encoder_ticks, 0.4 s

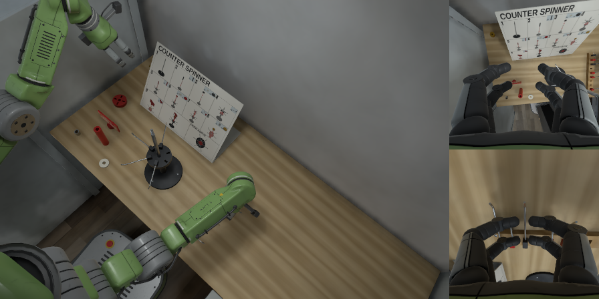R joints 19 2 38 53 147 108 -46, 525 -342 874, 7 0 -100, -99 13 -7, 12, tips 18 -14 131, 18 14 131, -18 14 131, -18 -14 131. L joints 0 13 80 38 128 144 -160, 624 177 1236, 33 -9 -94, -26 -97 0, 44, tips 18 30 147, 18 -30 146, -18 -30 146, -18 30 146. Torso joints 835. Base. Camera 224 -389 1938, 40 17 -90, 54 -84 8
2262,2070,2480,2648,3721,3273,1525,12,18,-14,131,18,14,131,-18,14,131,-18,-14,131,2051,2192,2964,2475,3507,3690,232,44,18,30,147,18,-30,146,-18,-30,146,-18,30,146,835,0,0,2048

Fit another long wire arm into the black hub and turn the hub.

2274,2094,2445,2628,3764,3238,1534,12,18,-14,131,18,14,130,-18,14,131,-18,-15,131,2051,2192,2963,2475,3507,3690,233,44,18,30,146,18,-30,146,-18,-30,147,-18,30,147,835,0,0,2048
